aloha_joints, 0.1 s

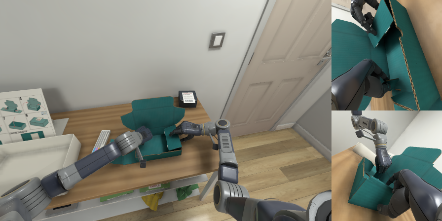R joints 10 31 9 56 71 -95 -97, 528 -107 52, 13 61 -78, 14 77 63, 37, tips 15 13 124, 15 84 125, 6 45 70, -10 40 65, -21 39 59. L joints 38 50 -93 93 18 -56 -2, 540 80 41, 42 36 -83, -55 83 8, 0, tips 10 -41 123, 16 -52 125, 6 -45 63, -10 -43 56, -22 -42 51. Torso joints 593. Base. Camera 111 -8 659, 72 -7 -69, -10 -99 0
[0.658, 0.868, -1.630, 1.624, 0.306, -0.983, -0.038, 0.00, 0.010, -0.041, 0.123, 0.016, -0.052, 0.125, 0.006, -0.045, 0.063, -0.010, -0.043, 0.056, -0.022, -0.042, 0.051, 0.178, 0.533, 0.157, 0.969, 1.233, -1.660, -1.687, 0.38, 0.015, 0.013, 0.124, 0.015, 0.084, 0.125, 0.006, 0.045, 0.070, -0.010, 0.040, 0.065, -0.021, 0.039, 0.059, 0.593, 0.000, 0.000, 0.000]

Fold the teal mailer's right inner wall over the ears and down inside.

[0.647, 0.874, -1.627, 1.604, 0.326, -0.978, -0.047, 0.00, 0.016, -0.074, 0.107, 0.024, -0.019, 0.105, 0.006, -0.045, 0.063, -0.010, -0.043, 0.055, -0.021, -0.041, 0.052, 0.160, 0.518, 0.109, 1.036, 1.122, -1.609, -1.649, 0.34, 0.015, 0.015, 0.124, 0.015, 0.082, 0.125, 0.006, 0.044, 0.073, -0.010, 0.040, 0.066, -0.021, 0.039, 0.059, 0.592, 0.000, 0.000, 0.000]
